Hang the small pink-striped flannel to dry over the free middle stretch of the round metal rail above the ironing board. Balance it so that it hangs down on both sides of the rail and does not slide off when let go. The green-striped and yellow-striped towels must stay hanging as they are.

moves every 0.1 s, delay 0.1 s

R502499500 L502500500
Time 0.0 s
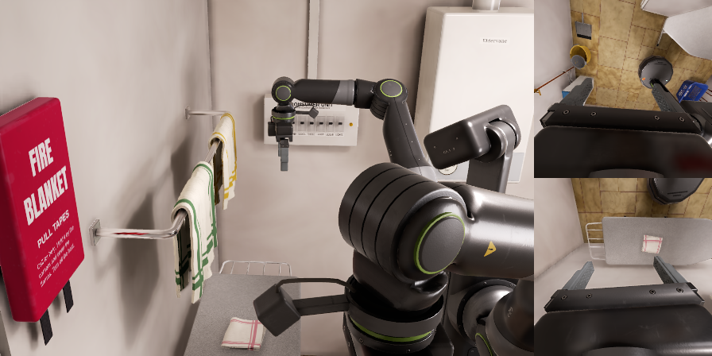C523 R515639609500600500503500400110e588589599 L523597328500600500497500600110e582571362

R503505500500498501500
R505513499499494502500
R505519499499492502500
R502521499500492502500
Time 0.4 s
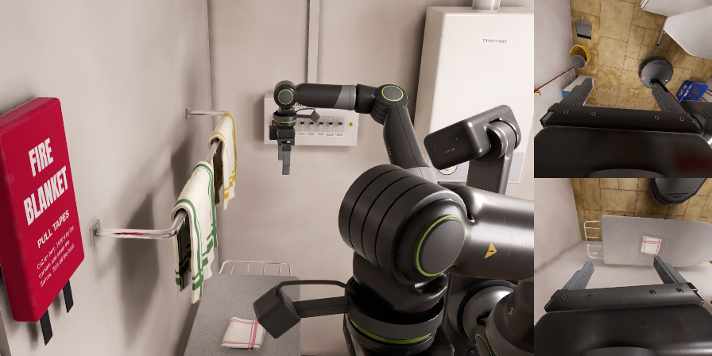C523 R516643608498600499509499400110e589593603 L523597327500600500497500600110e582571362

R501522497500492502500
R501522496500492502500e495552523
R498525494501491502500e494539516 L501500499
R496530493502489502500e496514505
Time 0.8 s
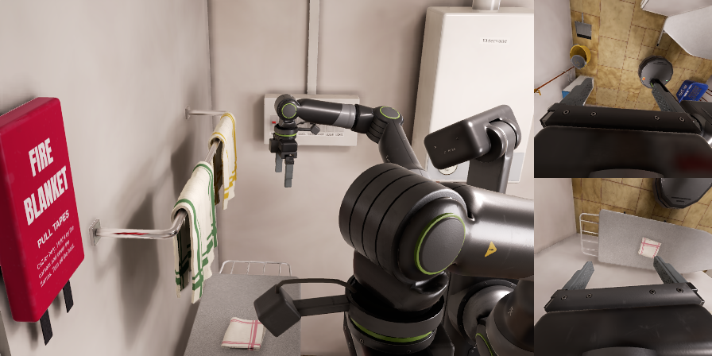C523 R514655607495600499523500403110e589614612 L523597328500600500497500600110e581571362

R497533491502488501489e497516503
R495537488502486502500
R491542485502484502478
R489545483502483502500
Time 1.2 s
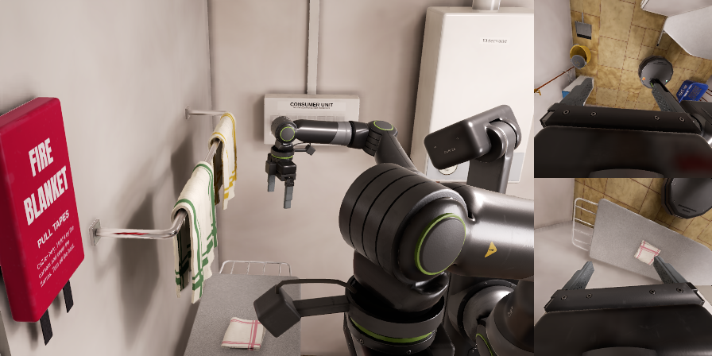C523 R511669603493600501540504409110e587622614 L524597327500600500497500600110e581571362

R488545482503483502467
R489544480503483502500
R490543478502483502482
R491542477502483501500
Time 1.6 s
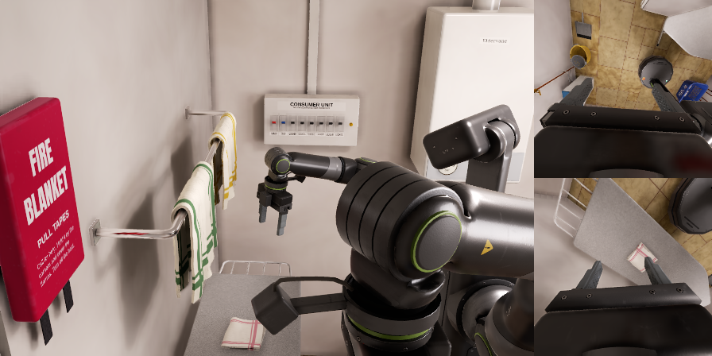C523 R505689595490599502563508422071e579651615 L523597328500600500497500600110e581571362

R491542477502482501489
R490543477501482501500
R490543476501483500490
R489542475501483500500
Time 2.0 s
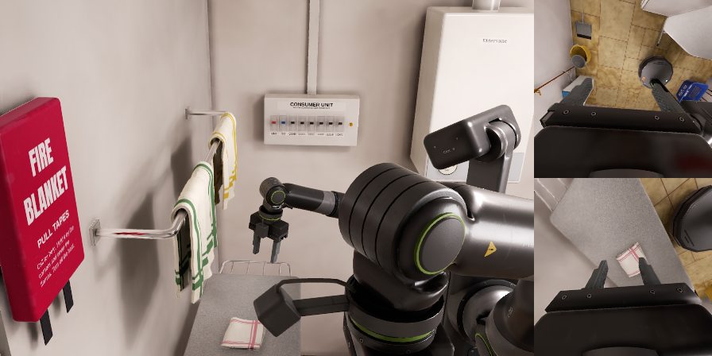C523 R501709584488599501581510442050e573676606 L523597328500600500497500600110e582571362

R488541475502483499500
R488539474502484498500
R487538472502484498500
R489536472502484497500
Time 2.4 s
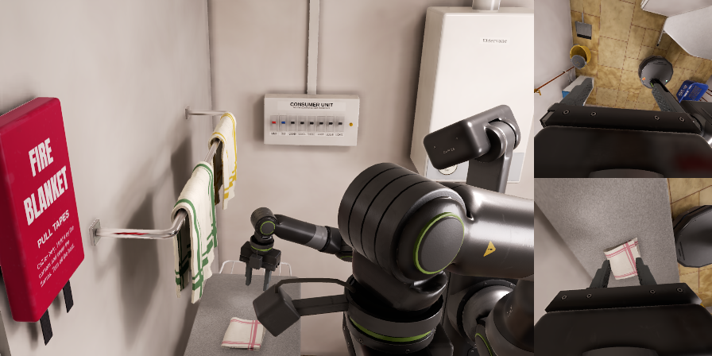C523 R494729571491600501594509468046e566701584 L523597327500600500497500600110e582571362

R491533472503484497500
R493526476503487498500
R497517483502492498500
R500509492501496499500
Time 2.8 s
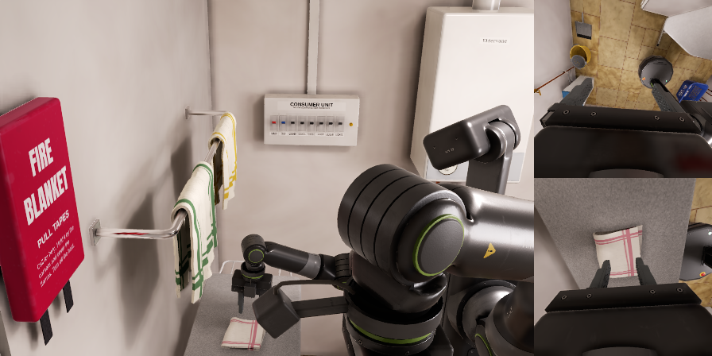C523 R490741561494600503599506486046e562710571 L523597327500600500497500600110e582571362

R501503498
hold
R501499501500500500500
hold
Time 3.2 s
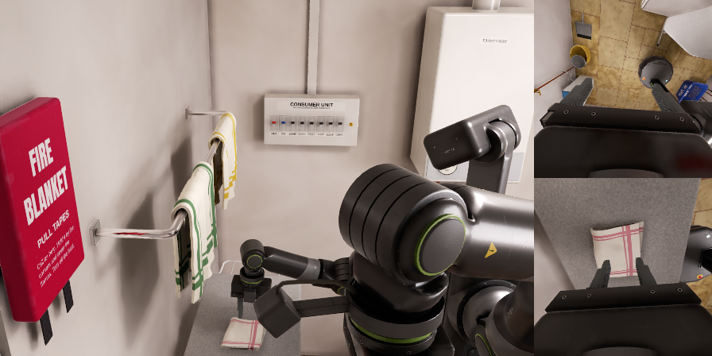C523 R490742560495600503599505488046e562711567 L523597327500600500497500600110e582571362

R501504500499500499500
R501510500498500498500
R501518500498500497500
R500523499498500497500
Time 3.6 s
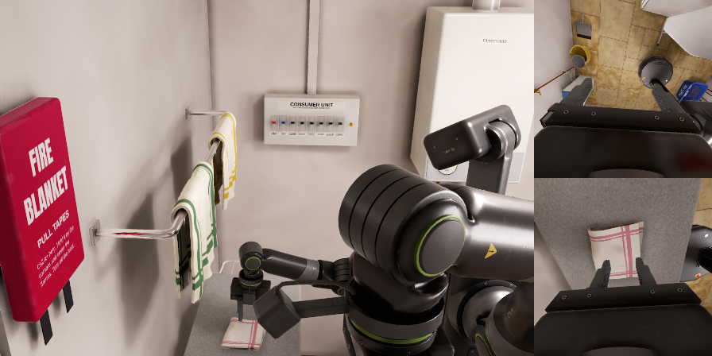C523 R490747560498600501599502488046e561712566 L523597327500600500497500600110e582571362

R500523499498500498500
R501518500
R501514501
R501511501500500500485
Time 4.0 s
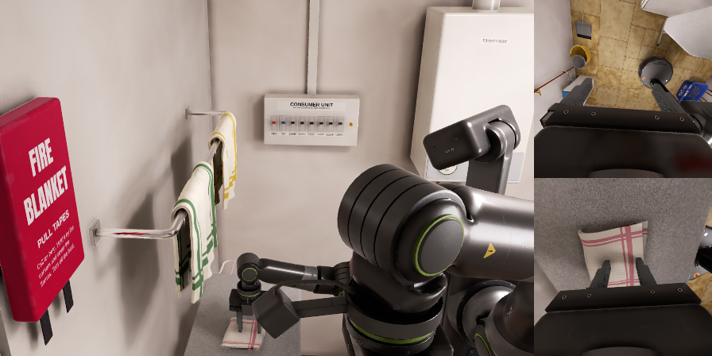C523 R490755560500600500599500488046e562713564 L523597327500600500497500600110e582571362

R501507500
R501503500500500500490
R501501501500500500490
R501502501500500500490
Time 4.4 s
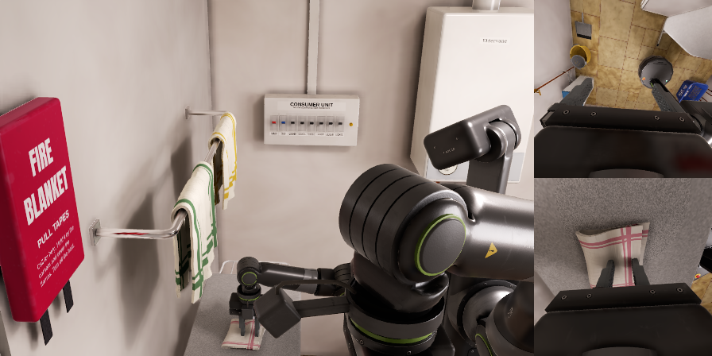C523 R490757560500600500599500488031e562714563 L523597327500600500497500600110e582571362

R501502501500500500490
R501502501500500500490
R501502501500500500490
R501502501500500500490
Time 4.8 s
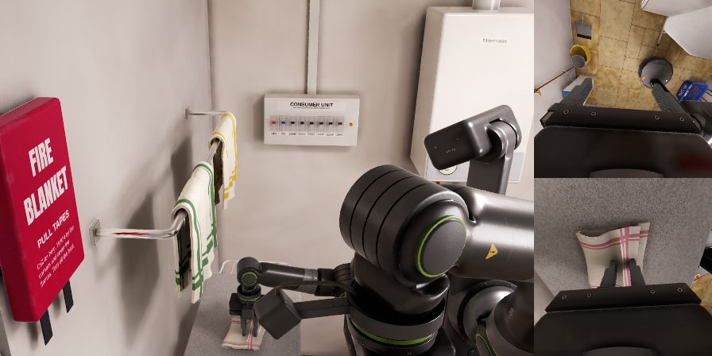C523 R490757560500600500599500489022e562714563 L523597327500600500497500600110e582571362

R501502501500500500490
R501502501500500500490
R502502501500500500494
R502502501500500500494
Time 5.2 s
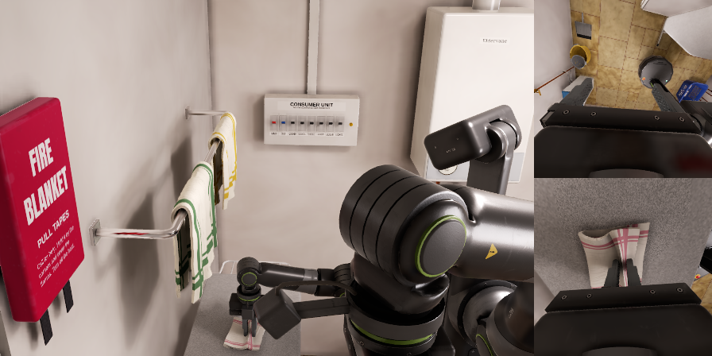C523 R490757560500600500599500489012e562714563 L523597327500600500497500600110e582571362

R501502501500500500494
R501502501
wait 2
R501502501500501500490
hold
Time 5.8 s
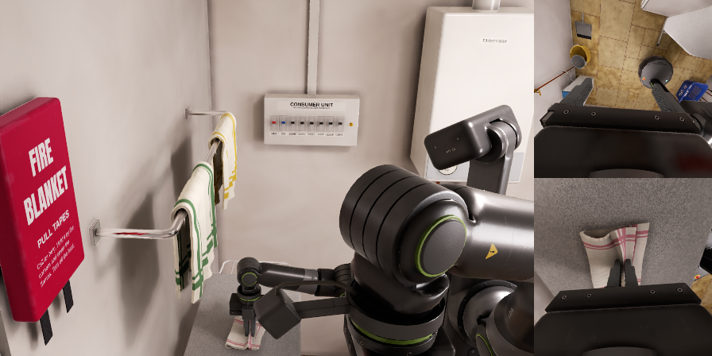C523 R490757560500600500599500489005e562714563 L523597327500600500497500600110e582571362

hold
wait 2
R503495501499501501500
R505486502498502502500
R507479503498503503500
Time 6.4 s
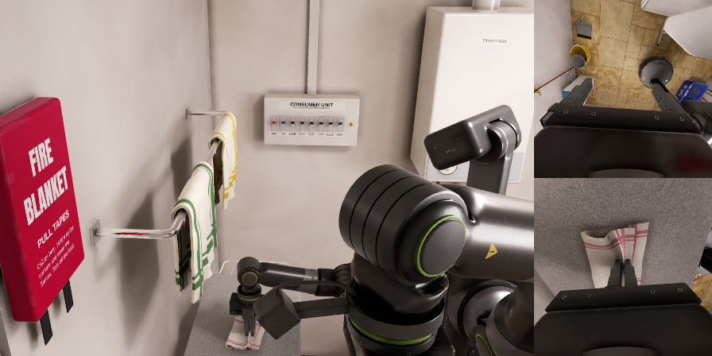C523 R490757560500600500599500488005e563714563 L523597327500600500497500600110e582571362

R507472504498504504500
R506462503498504507500
R504454502497504509500
R501450500498502510500
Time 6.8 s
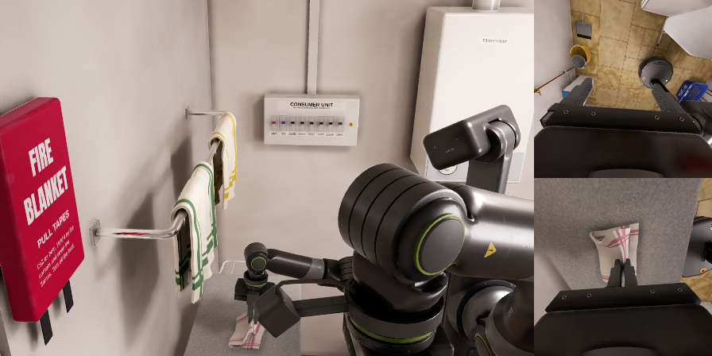C523 R493744561492600497598507482005e566711571 L523597327500600500497500600110e582571362

R499448499499500511500
R497447497500498511500
R496447495501497511500
R496448494501497511500
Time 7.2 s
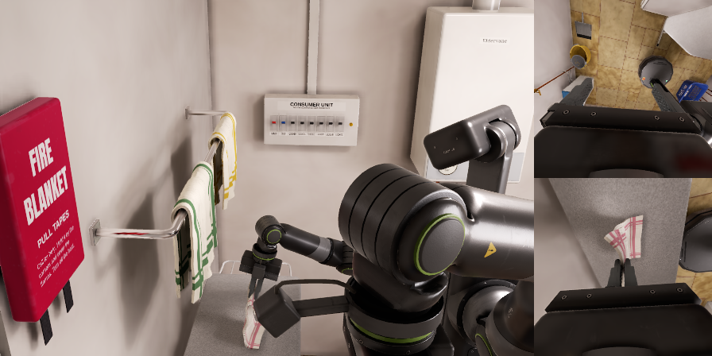C523 R492721560476597496596523482005e566703583 L523597327500600500497500600110e582571362

R496447494502496512500
R496448494503496512500
R496448493503496513500
R496447493504495513500
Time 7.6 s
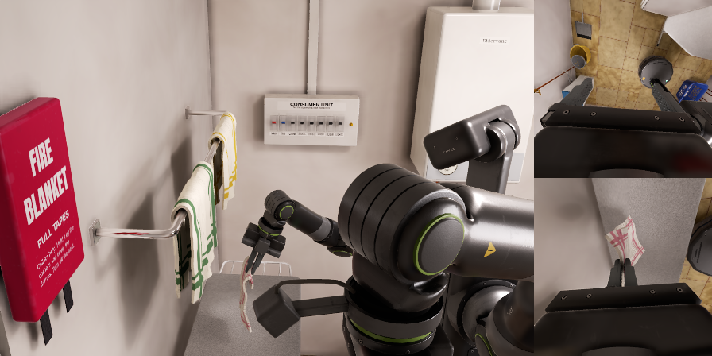C523 R490695557458591498590542489005e559689592 L523597327500600500497500600110e582571362

R496447493504495513500
R497446494505495514500
R497446494505496515500
R497446494505496515500
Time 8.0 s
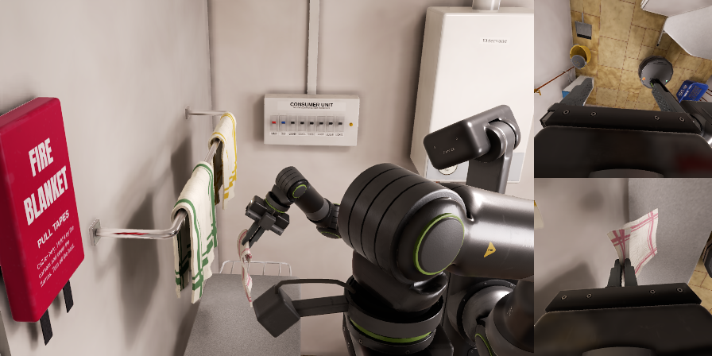C523 R488672554440580501580560499005e552675597 L523597327500600500497500600110e582571362

R497445494505496515500
R498445495505497515500
R499445496504498515500
R500445496504498516500
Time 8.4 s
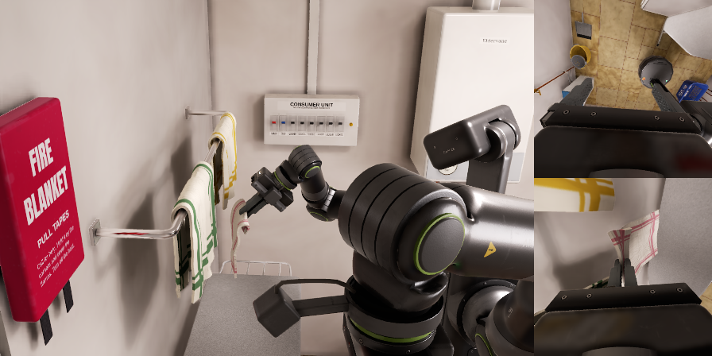C523 R486648551424565503565576508005e545662598 L523597327500600500497500600110e582571362

R500445497504498516500
R501445497503499516500
R502444498503499516500
R503444499502500515500
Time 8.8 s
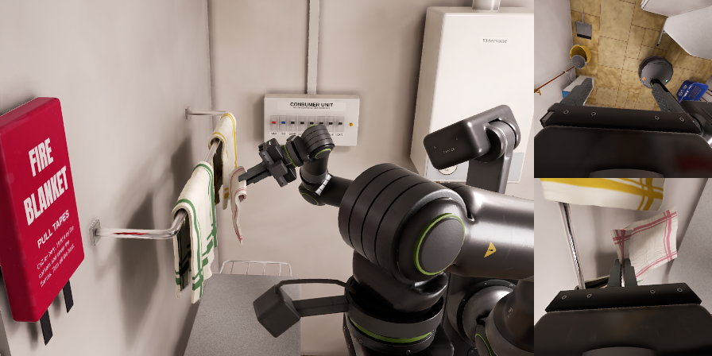C523 R486623550411545504545588513005e540649598 L523597327500600500497500600110e582571362

R503444499501500515500
R503444499501500515500
R504444501500501515500
R503445502499501514500
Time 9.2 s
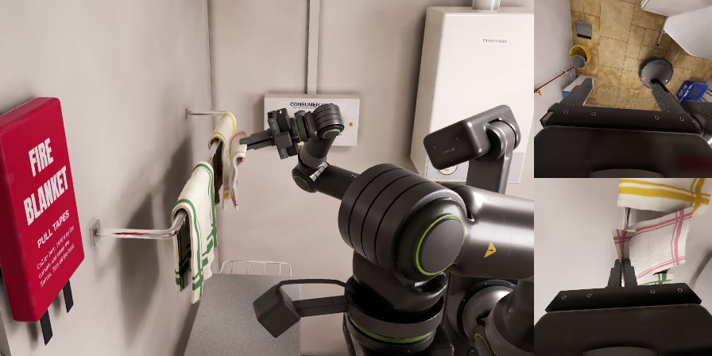C523 R487599549403525505525596515004e534637594 L523597327500600500497500600110e582571362

R502445502498501513500
R499445503497501512500
R494447504495501511500
R484453504494501508500
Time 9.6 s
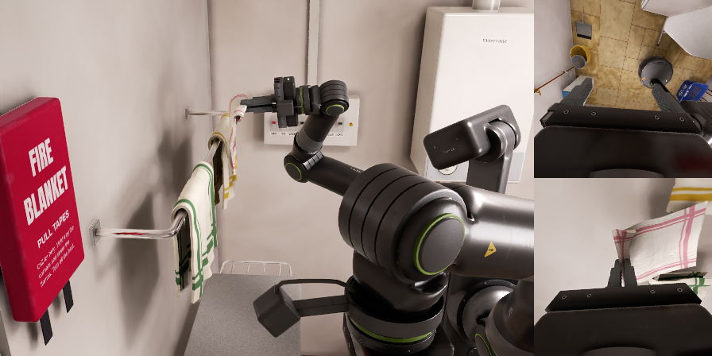C523 R486574550400507506508599512004e527628587 L523597327500600500497500600110e582571362

R474461503494501504500
R469476501494501501500
R468490500495501499500
R471500500497501497500
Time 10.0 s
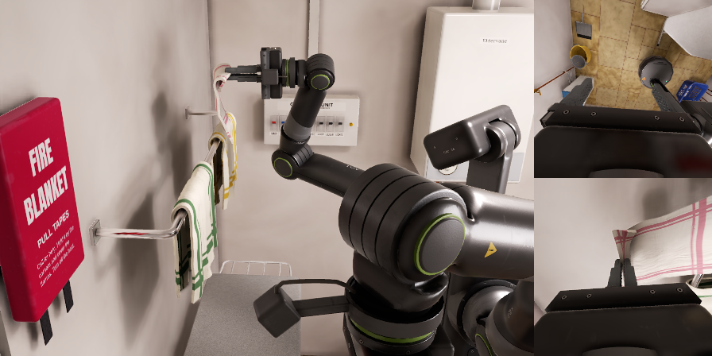C523 R476561551400503507503600504004e520624577 L523597327500600500497500600110e582571362

R475504499498501497500
R478504499498500498500
R483504500498500498500
R491502501
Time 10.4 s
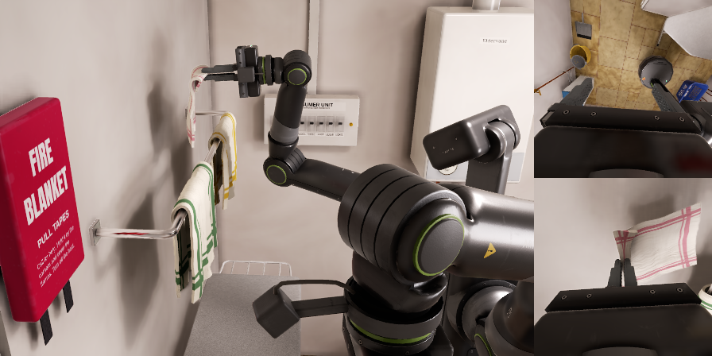C523 R464561550401508507508600500004e516625569 L523597327500600500497500600110e582571362

R498501501500500500500
R502500501
hold
hold
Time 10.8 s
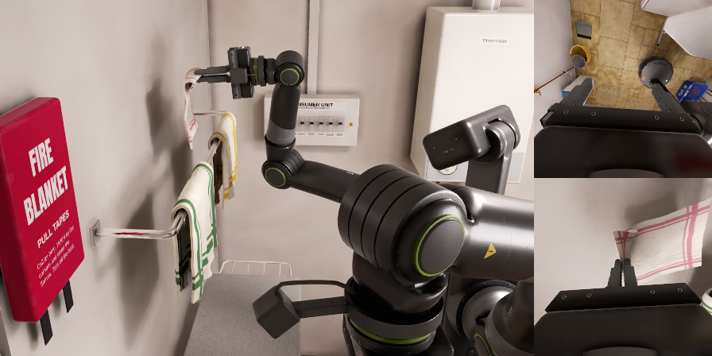C523 R461562550401509507509600500004e515626568 L523597327500600500497500600110e582571362

hold
R502499502
R503498502
hold
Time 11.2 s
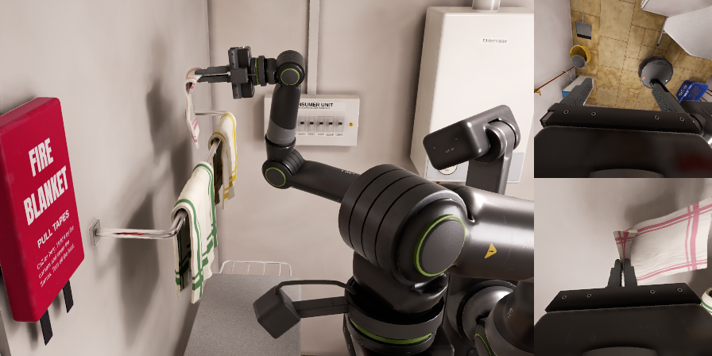C523 R461562550401509507509600500004e515626568 L523597327500600500497500600110e582571362

hold
hold
hold
hold
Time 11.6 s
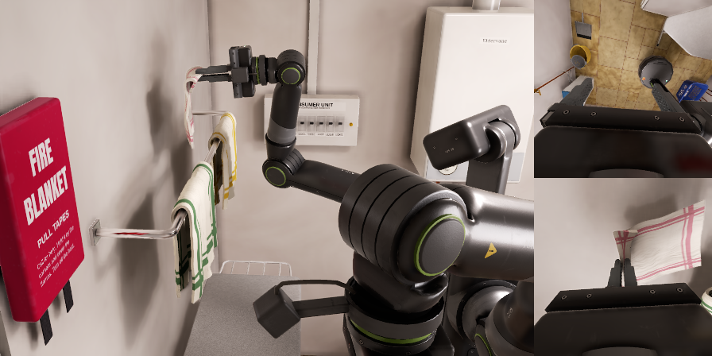C523 R461562550401509507509600500004e515626569 L523597327500600500497500600110e582571362

hold
hold
hold
hold
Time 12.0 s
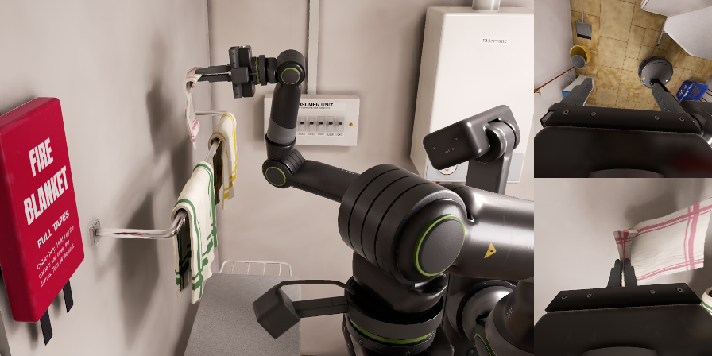C523 R461562550401509507509600500004e515626569 L523597327500600500497500600110e582571362

hold
hold
hold
hold
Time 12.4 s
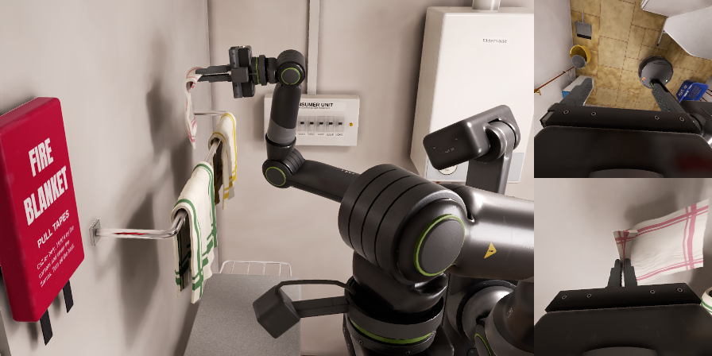C523 R461562550401509507509600500004e515626569 L523597327500600500497500600110e582571362

hold
R501508500
R500518499
R501528499
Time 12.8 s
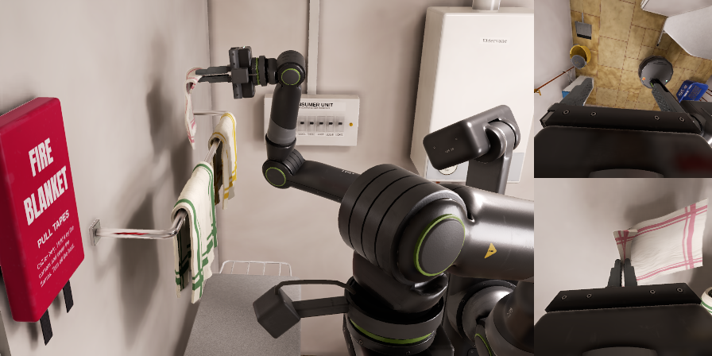C523 R461563550401509507509600500004e515627569 L523597327500600500497500600110e582571362

R502535499
R505539499
R509540499
R515538499
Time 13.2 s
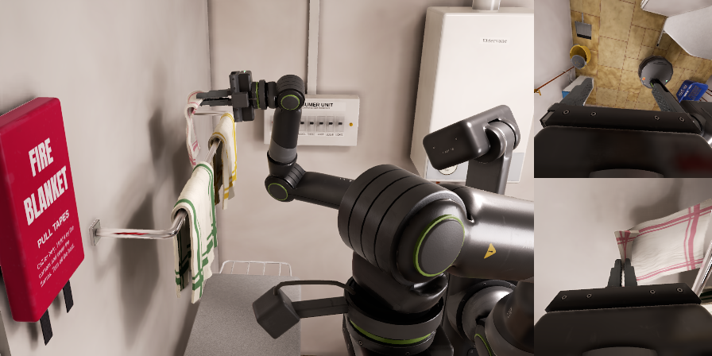C523 R462580549401508508508600500004e519643576 L523597327500600500497500600110e582571362

R519533499
R522527499
R524523500
R525521500
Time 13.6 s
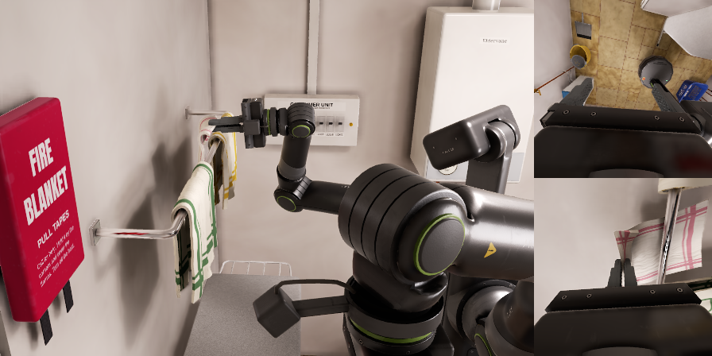C523 R470594548401508507508600500004e526651584 L523597327500600500497500600110e582571362

R524520499
R519521499
R512523500
R504524501
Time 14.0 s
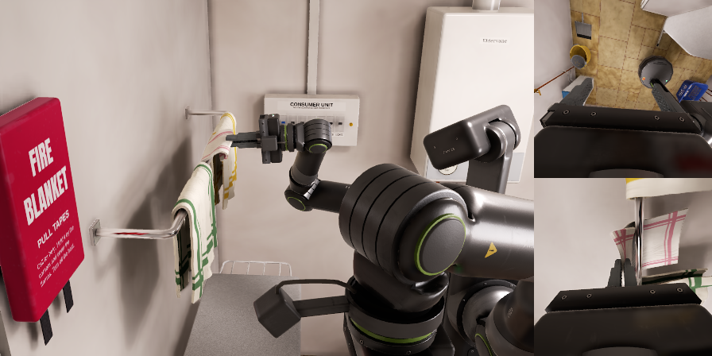C523 R479603547401509507508600500004e532654590 L523597327500600500497500600110e582571362

R498523501
R494523501
R493523501
R494520501
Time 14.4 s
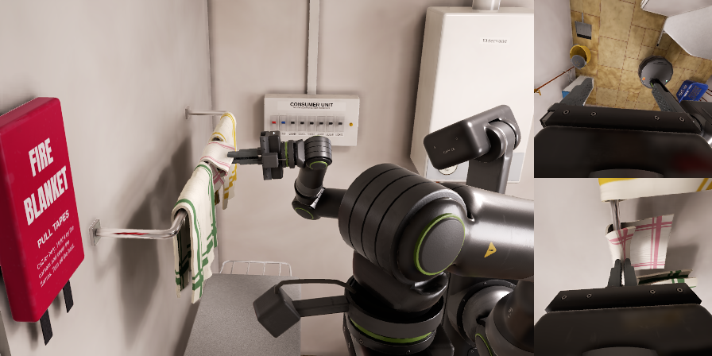C523 R478614548401509507509600500004e537663591 L523597327500600500497500600110e582571362

R495516501
R498509501
hold
hold
